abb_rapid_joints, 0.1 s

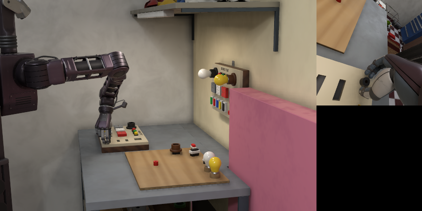R joints 96 20 -127 91 111 -74 -151, 440 -86 54, 19 12 -97, -84 -50 -23, 28, tips 13 18 104, 20 59 105, 6 59 105, -8 34 56, -18 33 50. Torso joints 711. Base. Camera -833 -1565 564, 72 67 -18, 68 -74 -2
MoveAbsJ [96.0,19.8,-127.3,90.5,111.1,-74.3,-150.6], vmax, fine, tool0;
g_MoveTo 28.3;
Set_thumb [12.7,18.5,104.2];
Set_index [19.9,59.3,105.1];
Set_middle [5.7,59.4,105.0];
Set_ring [-8.3,33.8,55.6];
Set_little [-18.1,33.1,49.5];
Set_torso [711.2];
Set_base [0.0,0.0,0.0];

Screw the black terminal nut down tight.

MoveAbsJ [95.9,19.5,-127.4,90.0,111.2,-74.4,-149.7], vmax, fine, tool0;
g_MoveTo 19.3;
Set_thumb [12.7,25.5,104.2];
Set_index [19.9,53.3,105.1];
Set_middle [5.7,52.4,105.0];
Set_ring [-8.3,33.9,55.8];
Set_little [-17.9,33.1,49.6];
Set_base [0.0,-0.1,0.0];
